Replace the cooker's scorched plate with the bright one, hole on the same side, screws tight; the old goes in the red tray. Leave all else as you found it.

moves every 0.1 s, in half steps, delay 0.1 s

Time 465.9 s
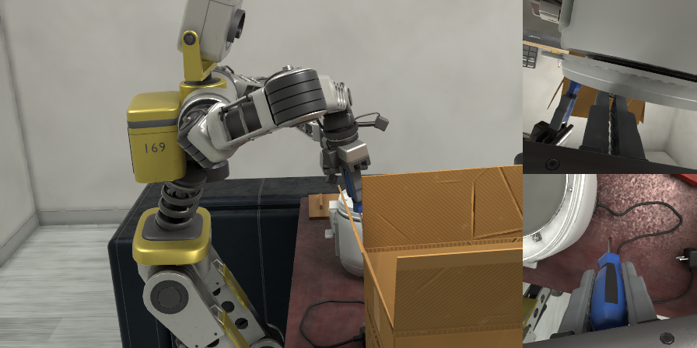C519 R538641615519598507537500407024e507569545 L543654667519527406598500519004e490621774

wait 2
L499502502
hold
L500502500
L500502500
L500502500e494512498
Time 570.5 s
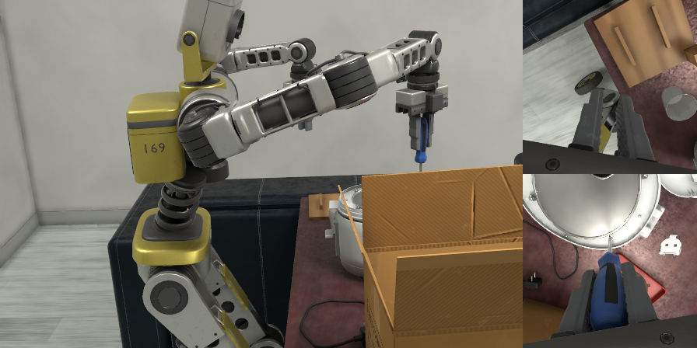C519 R575624639498600499587502550024e533572582 L518643754499600500572500431015e453599783

R503514497497600501500
R501514496497580501500
R501514496497548501500
hold
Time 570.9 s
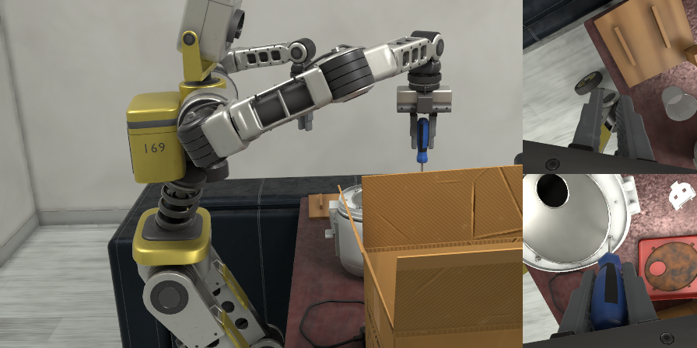C519 R576624639498600501598502480024e531569582 L518643754499600500572500431015e453599783

hold
R501514498497502501500
hold
hold
R499506497499490502500
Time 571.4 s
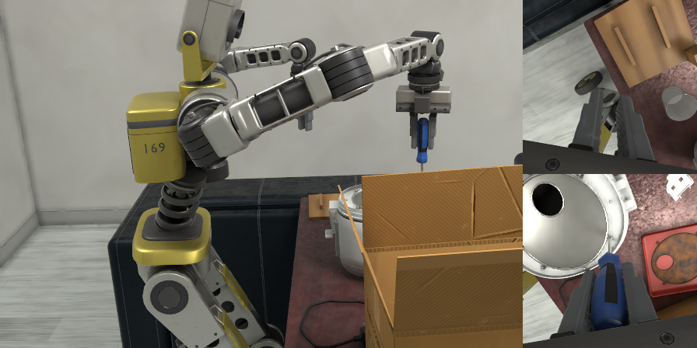C519 R576624639498600501596502472024e531569582 L518643754499600500572500431015e453599783

R499500497500474500500
R499498497500448500500
R498498499500424500500
R498500499503402499500
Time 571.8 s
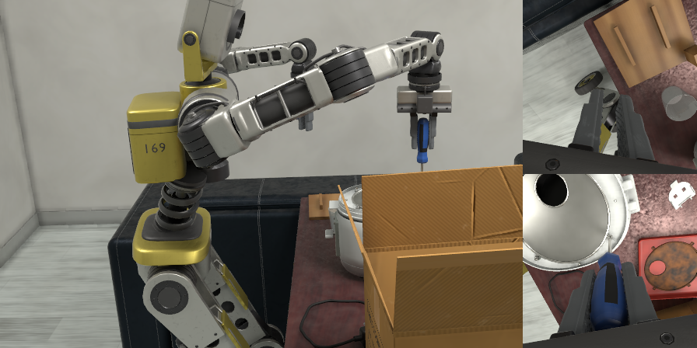C519 R576624638497600501600503500024e532570582 L518643754499600500572500431015e453599783

R501500498503390499500
R499500497503384499500
R498500499503384499500
R499500497504384499500
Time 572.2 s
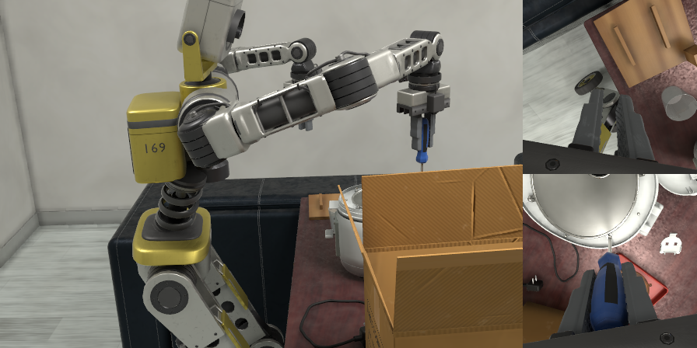C519 R576624638498600501569501573024e533574580 L518643754499600500572500431015e453599783

R501500498504384499500
R501500498503384497500
R501500498503382497500e500506494
R499500497503382497500
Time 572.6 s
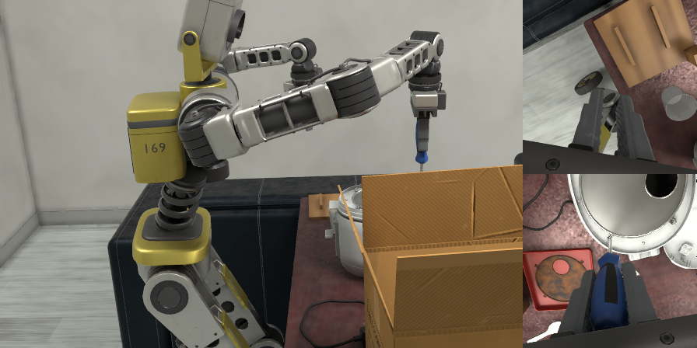C519 R576624638498600501489498599024e533577579 L518643754499600500572500431015e453599783

R499500497503384497500
R501500498503384497500
R503500499503384497500
R500500500503382497500
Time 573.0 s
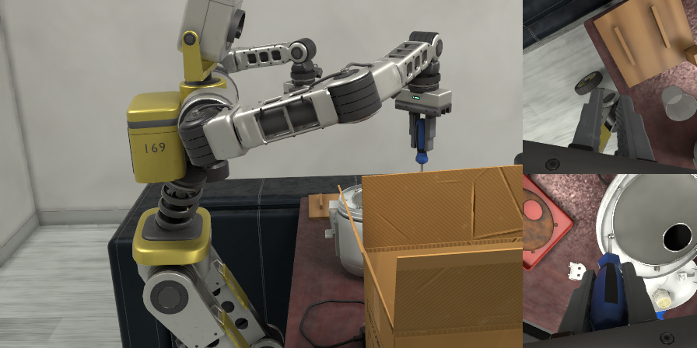C519 R576624637499600502424498565024e534579578 L518643754499600500572500431015e453599783

R500500500501382496500
R500500500501384496500
R500500500501384496500
R500500500501382496500
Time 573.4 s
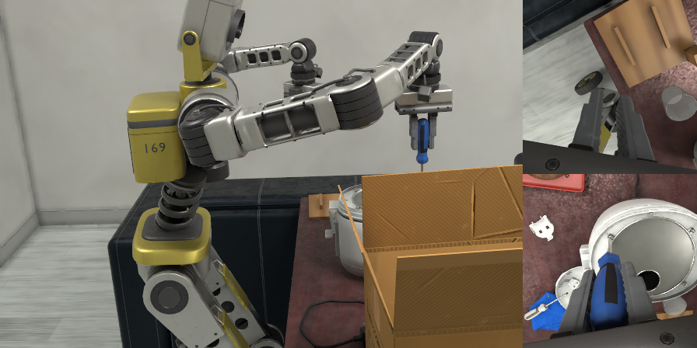C519 R576624637499600503401500483024e534581578 L518643754499600500572500431015e453599783

R500500500501382496500e502506501
R502500501501384496500
R500500500501384496500
R500500500501384496500
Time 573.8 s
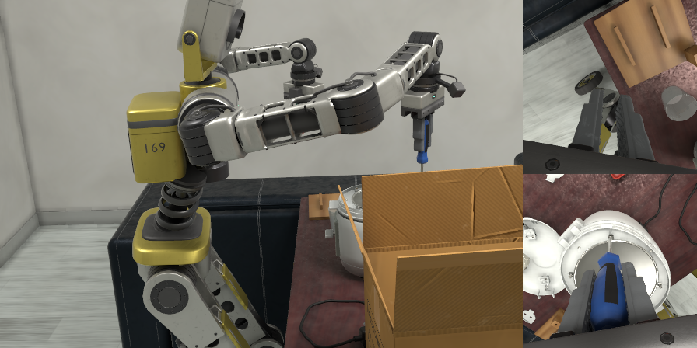C519 R576624637499600503449503414024e535583578 L518643754499600500572500431015e453599783

R499500502501386496500
R499500502501398496500
R499502502501416498500
R500504500499452497500
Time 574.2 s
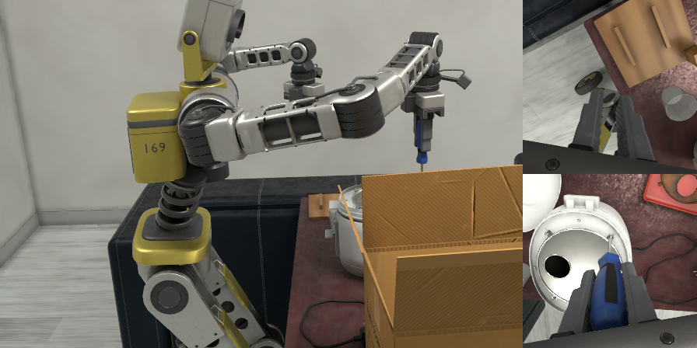C519 R576624637499600504528504404024e535585578 L518643754499600500572500431015e453599783

R500506500498482499500
R500508500
R501512498
R501514498500502500500
